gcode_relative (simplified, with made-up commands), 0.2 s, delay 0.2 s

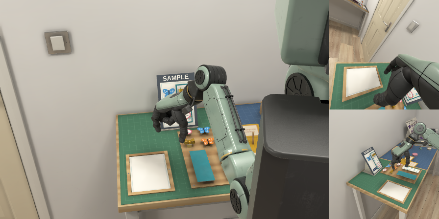R 537 328 166, 0 2 -100, 43 90 2, 49, tips 20 10 149, 20 102 150, 8 53 89, -13 49 80. Camera -413 145 891, 82 17 -55, 19 -98 -2

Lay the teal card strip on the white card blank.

G91 G1 X6.4 Y-29.7 Z-24.9 A0.2 B-0.1 C10.1 S48.7
